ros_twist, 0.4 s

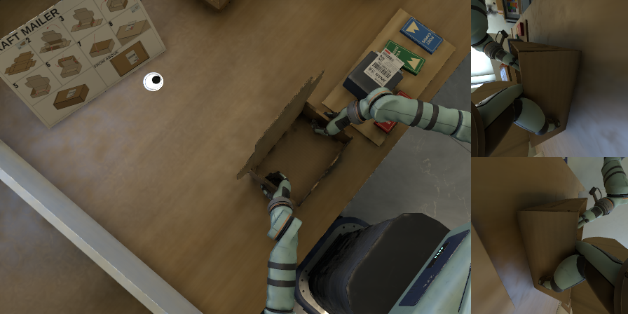R 488 -221 33, 67 -5 -74, -1 100 -8, 13, tips 10 26 104, 18 51 104, 4 51 105. L 486 21 34, 69 7 -72, -1 100 9, 12, tips 10 -27 104, 18 -51 104, 4 -52 104. Base. Camera 413 255 1422, 13 -17 -98, -77 -64 0

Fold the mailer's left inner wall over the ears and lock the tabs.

right_twist: {linear: {x: -0.023, y: -0.002, z: 0.036}, angular: {x: -0.02, y: 0.13, z: 0.00}}
right_gripper: {position: 0.021}
right_thumb: {thumb_x: 0.006, thumb_y: -0.005, thumb_z: 0.000}
right_index: {index_x: 0.000, index_y: 0.009, index_z: 0.003}
right_middle: {middle_x: 0.000, middle_y: 0.013, middle_z: 0.003}
left_twist: {linear: {x: -0.020, y: 0.000, z: 0.035}, angular: {x: 0.00, y: 0.11, z: 0.00}}
left_gripper: {position: 0.019}
left_thumb: {thumb_x: 0.006, thumb_y: 0.010, thumb_z: 0.000}
left_index: {index_x: 0.000, index_y: -0.005, index_z: 0.000}
left_middle: {middle_x: 0.000, middle_y: -0.009, middle_z: -0.002}
cmd_vel: {linear: {x: 0.000, y: 0.000}, angular: {z: 0.000}}
